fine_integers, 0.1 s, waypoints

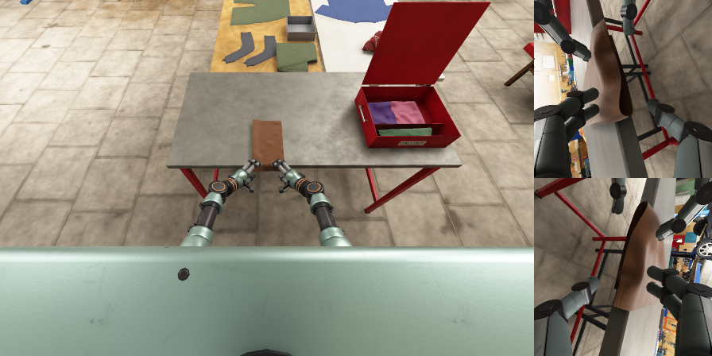R 552 -51 852, 69 54 -49, 38 30 87, 61, tips 0 -40 146, 12 39 147, -12 39 147. L 554 55 852, 69 -54 -48, -38 30 -88, 62, tips 0 40 146, 12 -39 147, -12 -39 147. Base. Head 0 63. Camera 116 0 1637, 45 0 -89, 0 -100 0
55210,-5074,85170,10475,21367,12575,6105,0,-3958,14569,1152,3856,14667,-1152,3857,14681,55360,5502,85192,-10436,21410,-12671,6196,0,4025,14581,1152,-3879,14703,-1152,-3885,14674,0,0,0,8,11009

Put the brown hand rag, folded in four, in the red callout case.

56907,-3968,85393,10447,21275,12699,6121,0,-3942,14570,1152,3813,14661,-1151,3813,14675,56867,4570,85439,-10408,21317,-12796,6176,0,4054,14584,1152,-3914,14706,-1151,-3921,14677,-10,59,-6,-9,11001
